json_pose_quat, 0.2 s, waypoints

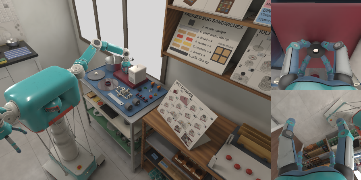R 314 -368 336, 0 0 -100, 0 100 0, 126, tips 0 -73 123, 72 0 123, 0 72 123, -72 0 123. L 165 774 63, 1 0 -100, 87 49 1, 43, tips 0 28 122, 28 0 122, 0 -28 123, -29 0 123. Base. Camera 1061 -451 1035, -42 66 -63, 84 54 0
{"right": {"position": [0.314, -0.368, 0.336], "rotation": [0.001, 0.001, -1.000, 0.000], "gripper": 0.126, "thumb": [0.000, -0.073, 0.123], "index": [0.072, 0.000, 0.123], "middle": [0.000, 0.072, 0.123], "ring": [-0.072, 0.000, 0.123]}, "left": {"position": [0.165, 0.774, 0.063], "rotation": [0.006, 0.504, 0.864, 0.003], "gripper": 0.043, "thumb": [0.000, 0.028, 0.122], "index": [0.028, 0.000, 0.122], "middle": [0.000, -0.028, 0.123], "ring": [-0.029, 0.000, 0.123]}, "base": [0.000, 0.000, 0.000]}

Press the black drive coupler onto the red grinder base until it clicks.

{"right": {"position": [0.314, -0.368, 0.335]}, "left": {"position": [0.165, 0.774, 0.055], "gripper": 0.028, "thumb": [0.000, 0.006, 0.112], "index": [-0.002, 0.000, 0.107], "middle": [0.000, 0.003, 0.106], "ring": [0.003, 0.000, 0.106]}, "base": [0.000, 0.000, -0.001]}
